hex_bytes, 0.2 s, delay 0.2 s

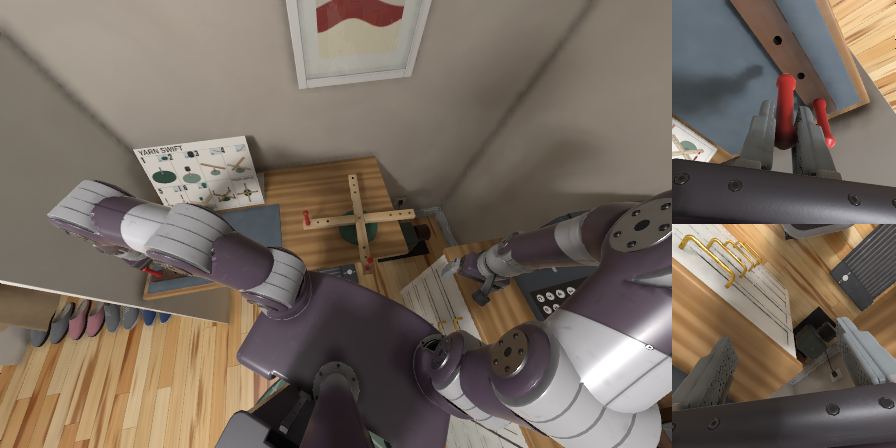R 357 635 158, -1 100 0, -91 -1 42, 94. L -602 733 258, -18 98 11, -55 0 -83, 21. Base. Camera 879, -1 88 47, 100 1 0

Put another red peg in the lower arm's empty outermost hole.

80080080080080080000093B60E71881088F8AFFFF800800800
